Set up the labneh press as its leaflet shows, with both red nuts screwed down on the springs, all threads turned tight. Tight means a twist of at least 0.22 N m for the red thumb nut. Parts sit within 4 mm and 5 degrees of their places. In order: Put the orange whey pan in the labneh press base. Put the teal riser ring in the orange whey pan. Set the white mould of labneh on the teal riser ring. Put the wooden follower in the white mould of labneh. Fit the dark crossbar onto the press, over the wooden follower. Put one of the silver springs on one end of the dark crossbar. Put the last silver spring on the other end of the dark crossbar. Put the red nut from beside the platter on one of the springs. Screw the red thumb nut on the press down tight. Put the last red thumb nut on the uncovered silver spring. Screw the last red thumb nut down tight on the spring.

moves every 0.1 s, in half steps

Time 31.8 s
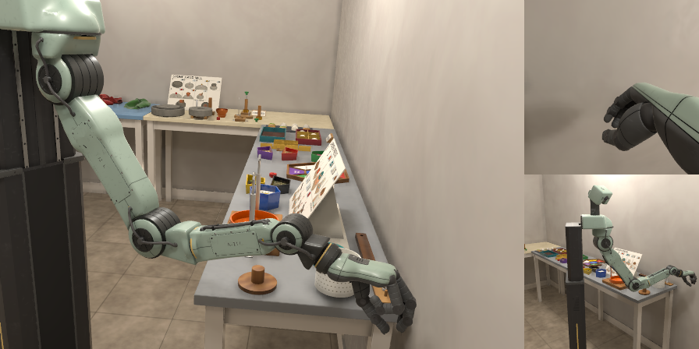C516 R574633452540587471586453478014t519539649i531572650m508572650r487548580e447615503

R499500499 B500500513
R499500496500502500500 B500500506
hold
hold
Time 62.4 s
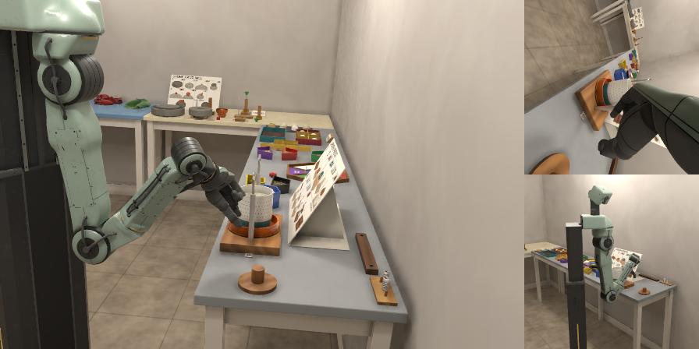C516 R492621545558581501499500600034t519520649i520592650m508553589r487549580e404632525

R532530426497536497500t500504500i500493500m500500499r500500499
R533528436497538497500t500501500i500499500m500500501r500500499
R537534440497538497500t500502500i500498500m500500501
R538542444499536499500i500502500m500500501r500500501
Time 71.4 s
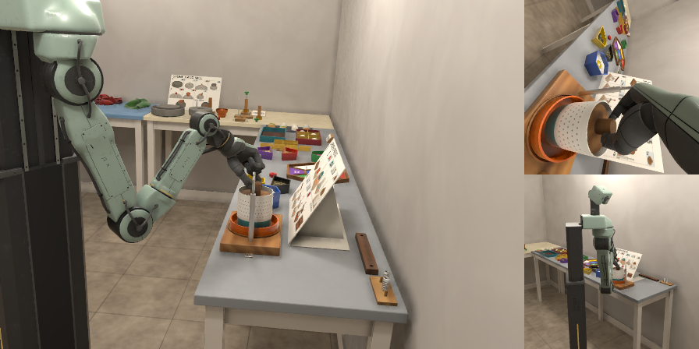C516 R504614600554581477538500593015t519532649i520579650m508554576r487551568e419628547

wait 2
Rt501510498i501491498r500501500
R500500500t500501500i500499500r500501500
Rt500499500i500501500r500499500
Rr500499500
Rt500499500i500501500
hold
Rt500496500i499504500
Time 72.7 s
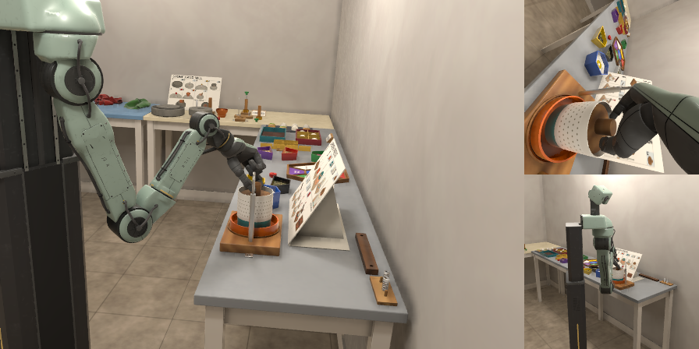C516 R504614600554581477538500593024t519526649i519586650m508552585r487548576e419628547

R496464501m500500503
R499448499504504504500i500501500m500500503
R506442492511510509500m500501502r500500501
R519446482517514512500
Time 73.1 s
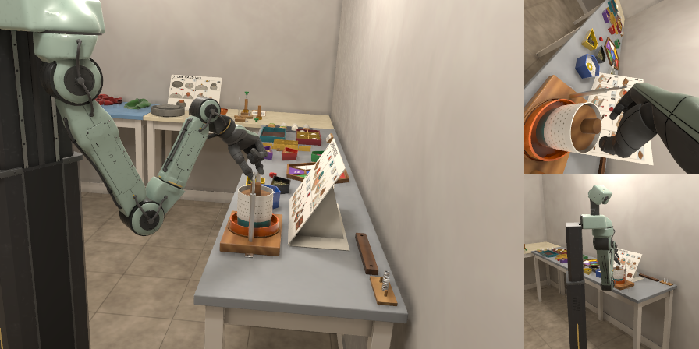C516 R504603599550584480542496591025t520525649i520587650m508552589r487548579e426624552

R530454474521518513500
R542468466524520516500
R552482462525520518500
R561494456525518518500
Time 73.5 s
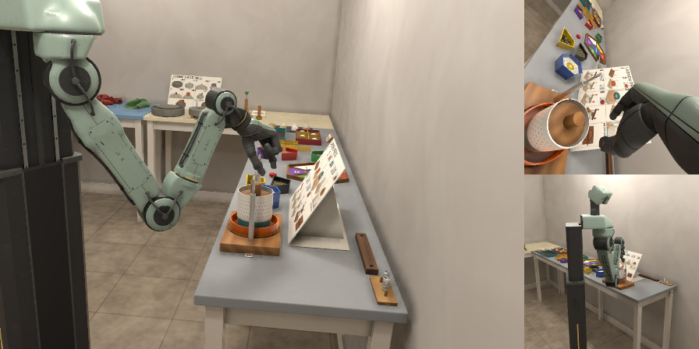C516 R513597592536593490556487582026t520525649i520587650m508553589r487548579e438620551

R565504452524518516500
R566514448522518518500
R569520445524516519500
R575524443525516518500
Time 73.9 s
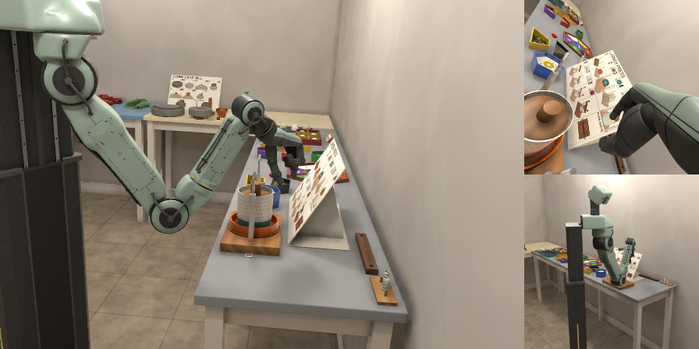C516 R528601581522598503568482571026t520525649i520587650m508553589r487548579e446617542

R578530443525516518500
R576532444522518518500
R576534444522518518500
R576536450524518516500
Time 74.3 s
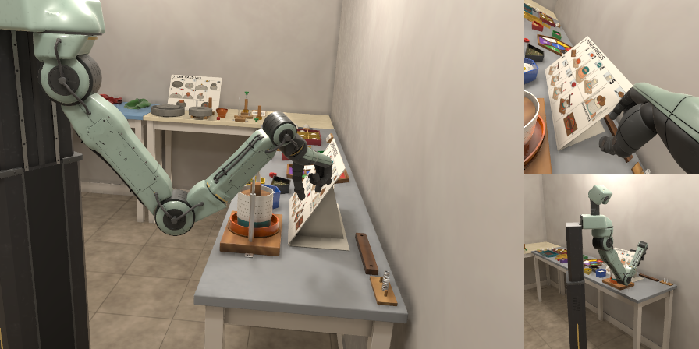C516 R545608569508598519580482558026t520525649i520587650m508553589r487548579e453614532

R576538455522520515500
R575540462522522515500
R573540469522522515500
R568542479519522515500
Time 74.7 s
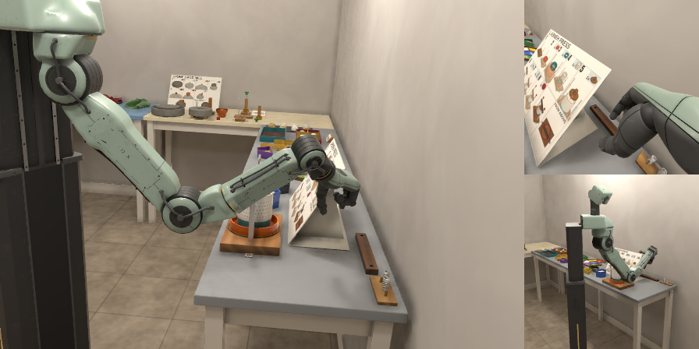C516 R561617562500593536590485541026t520525649i520587650m508553589r487548579e459609526

R567542486518524513500
R564542497518528510500
R561544506515530510500
R556546516514528509500
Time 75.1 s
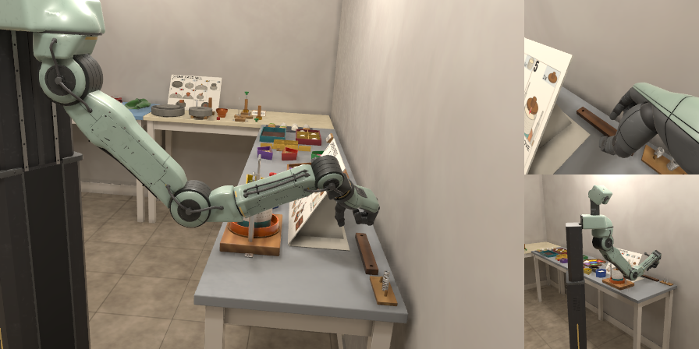C516 R575626562498587549598491520026t520525649i520587650m508553589r487548579e464604525

R556546521514528509500
R555554525512530510500
R553562530512530510500
R542564529510524507500
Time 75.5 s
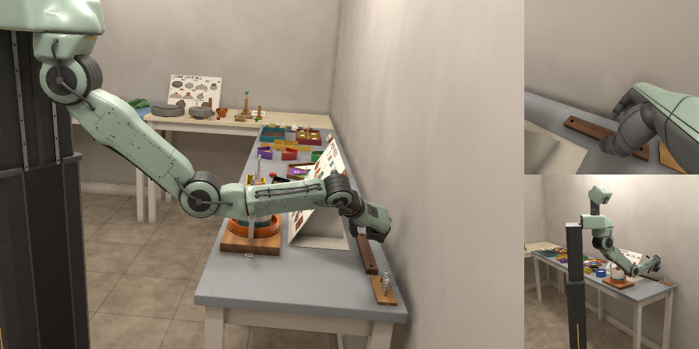C516 R588638567502581558600499498026t520525649i520587650m508553589r487548579e470599528

R525556526506514503500
R511540517503508500500
R504518510
R500506506
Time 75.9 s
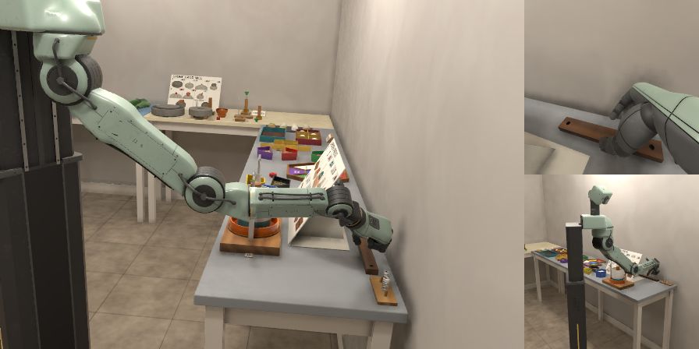C516 R590645570504580560600500493026t520525649i520587650m508553589r487548579e472596530

hold
hold
hold
hold
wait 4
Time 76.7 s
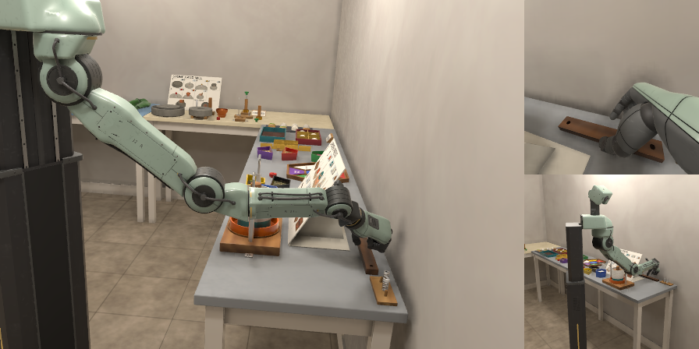C516 R590645570504580560600500493026t520525649i520587650m508553589r487548579e471596530

R500518508
R500536517
R501540516
R501532510500502500500
